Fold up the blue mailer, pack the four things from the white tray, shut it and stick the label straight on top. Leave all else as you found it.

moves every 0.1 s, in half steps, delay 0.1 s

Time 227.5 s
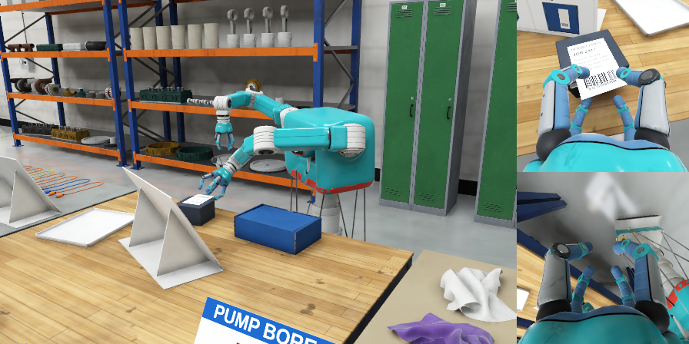C516 R461622787500600500584500446043t500472623i528500623m500528623r472500623e496571849 L446648691438550440426438526052t500533623i533500623m500467623r467500623e507590664

hold
hold
Lt500496500i496500500m500504500r504500500
Lt500495500i495500500m500505500r505500500
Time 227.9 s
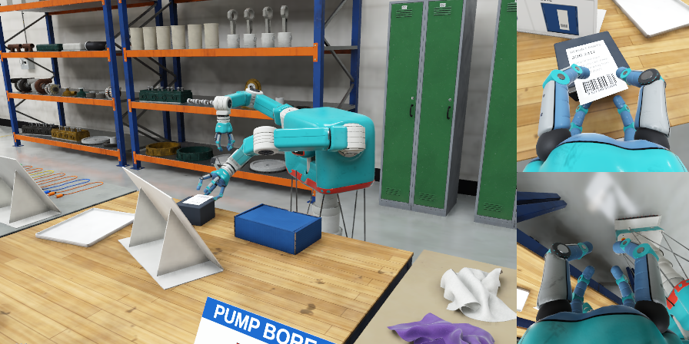C516 R461622787500600500584500446043t500472623i528500623m500528623r472500623e496571849 L445648690438550440426438526052t500533623i533500623m500467623r467500623e507590663

Li495500500m500505500r505500500
Lt500495500i495500500m500505500r505500500
Lt500495500i495500500m500505500r505500500
Lt500495500i495500500m500505500r505500500
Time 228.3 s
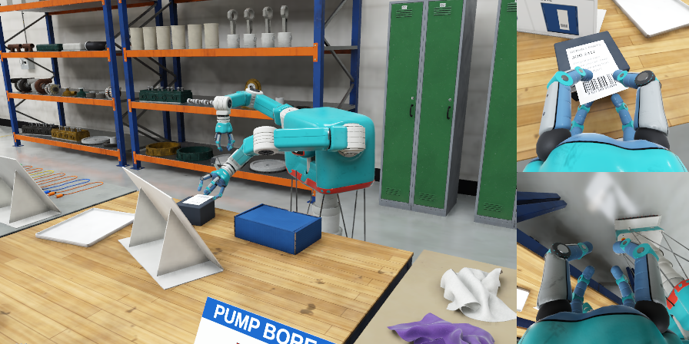C516 R461622787500600500584500446043t500472623i528500623m500528623r472500623e496571849 L445648690437550440426438526040t500527623i527500623m500473623r473500623e507590663

Lt500495500i495500500m500505500r505500500
Lt500495500i495500500m500505500r505500500
Lt500495500i495500500m500505500r505500500
Lt500495500i495500500m500505500r506500500
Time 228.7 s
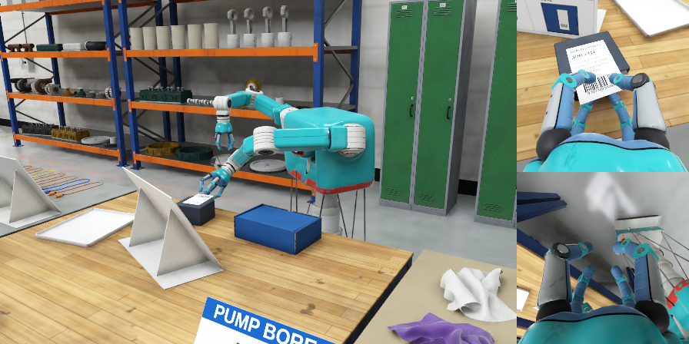C516 R461622787500600500584500446043t500472623i528500623m500528623r472500623e496571849 L445648690438550440426438526028t500521623i521500623m500479623r479500623e507590663

Lt500495500i495500500m500505500r506500500
Lt500495500i495500500m500505500r506500500
Lt500495500i494500500m500505500r506500500
Lt500495500i494500500m500506500r506500500
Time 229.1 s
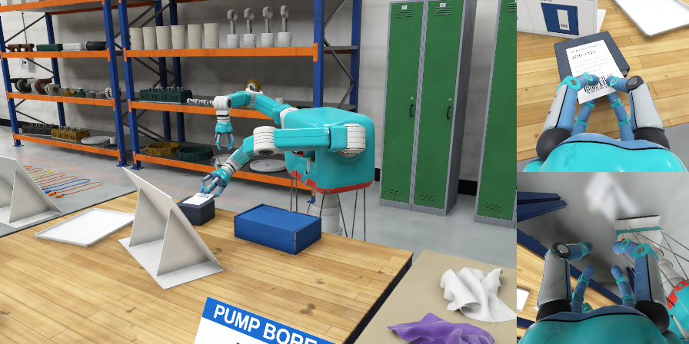C516 R461622787500600500584500446043t500472623i528500623m500528623r472500623e496571849 L445648690438550440426438526017t500514623i516500623m500484623r485500624e507590663

Lt500495500i494500500m500506500r506500500
Lt500496500i495500499m500506499
Lt500496498i493500496m500507496r508500496
Lt500490495i485500492m500515492r515500491
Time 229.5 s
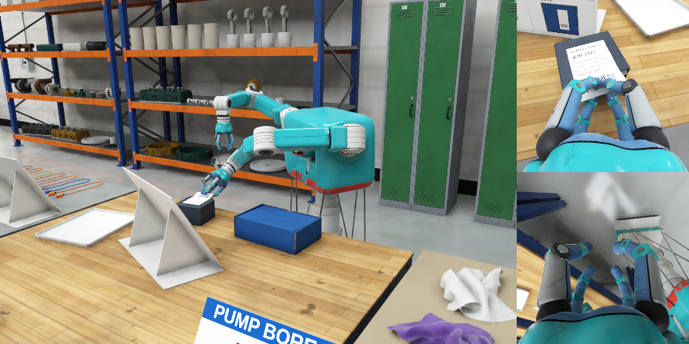C516 R461622787500600500584500446043t500472623i528500623m500528623r472500623e496571849 L445648690438550440426438526007t500509623i510500623m500489624r491500624e507590663

Lt500489493i484500490m500516490r517500489
Lt500490494i487500492m500514492r514500491
Lt500493496i489500494m500510494r511500494
Lt500492495i487500493m500512493r512500493
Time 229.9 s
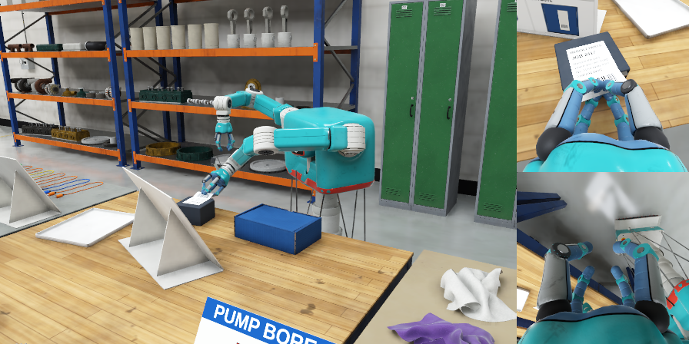C516 R461622787500600500584500446043t500472623i528500623m500528623r472500623e496571849 L445648690437550440426438526002t500507622i507500622m500492622r494500622e507590663

hold
L502496502i487500492
L502486502t500491494i486500491m500513492r514500491
L502474502t500491495
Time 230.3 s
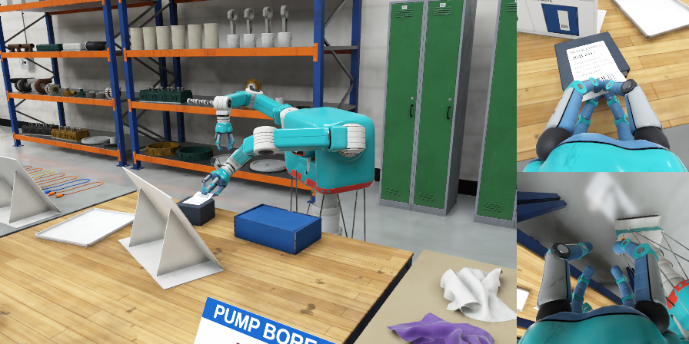C516 R460622787500600500584500446043t500472623i528500623m500528623r472500623e496571849 L445647690438550440426438526002t500507622i507500622m500492622r494500622e507590663

L502468502
L503464504t500491495i486500491m500514492
L506448499
L509430496m500513492
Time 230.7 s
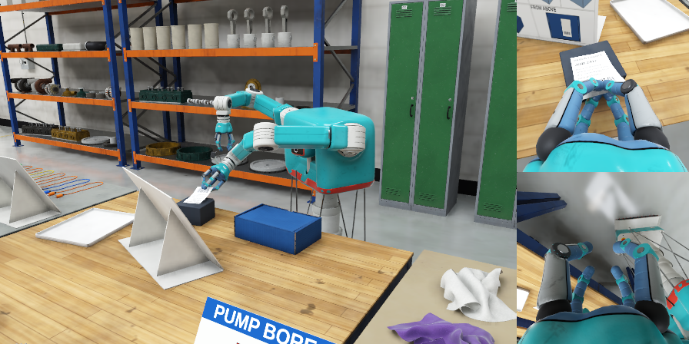C516 R461622787500600500584500446043t500472623i528500623m500528623r472500623e496571849 L446641690438550440426439526001t500507622i506500621m500493622r494500622e507586662

L511422496
L512422498
L512422498m500512493r513501492
L512426498
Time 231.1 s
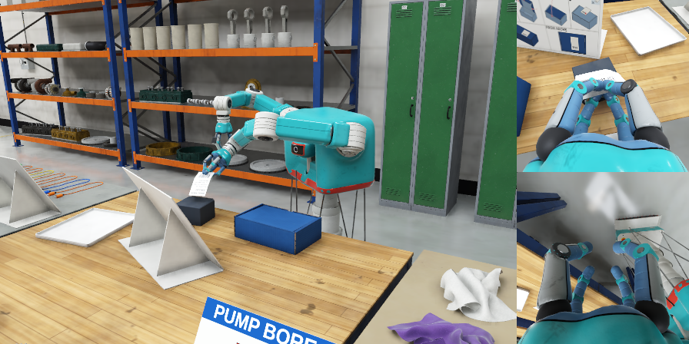C516 R461622787500600500584500446043t500472623i528500623m500528623r472500623e496571849 L448624689437550440426438526001t500507622i506500621m500493622r494500622e508576658

L508454498
hold
hold
hold
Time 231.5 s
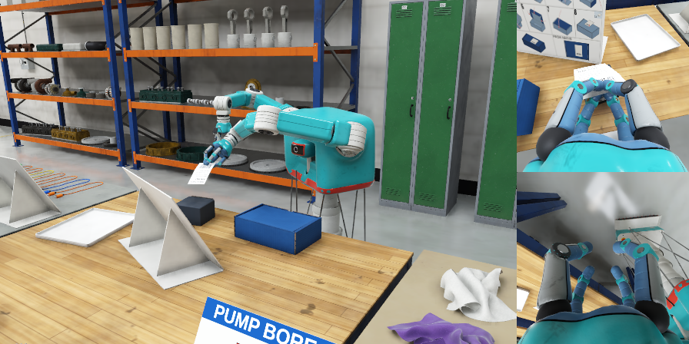C516 R461622787500600500584500446043t500472623i528500623m500528623r472500623e496571849 L449617689437550440426438526001t500507622i506500621m500493622r494500622e509570656

Li486501491m500511494r513501492
Li486501491r513501493 B500500502
Li486501491r513501493 B499500510
L502496500t500492495i486501491r512501493 B498500521
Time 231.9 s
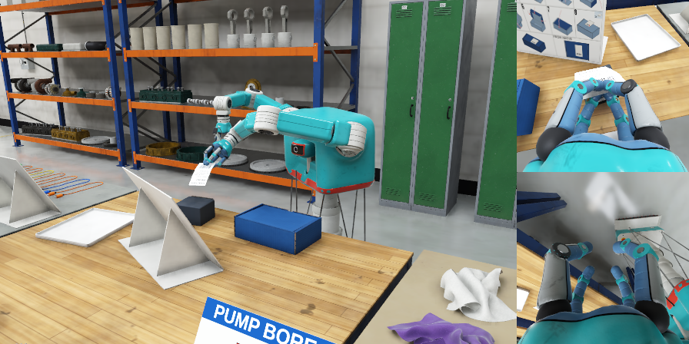C516 R460622786500600500585500447043t500472623i528500623m500528623r472500623e496571849 L449617688438550440426438526001t500507622i506500621m500492622r494500622e509570657

Li486501491r512501493 B497501531
Li486501491r512501493 B497502540
R500498498 L500498498i486501491m500510495r512501493 B496503550
Lt500492496i486501491r512502493 B495504559
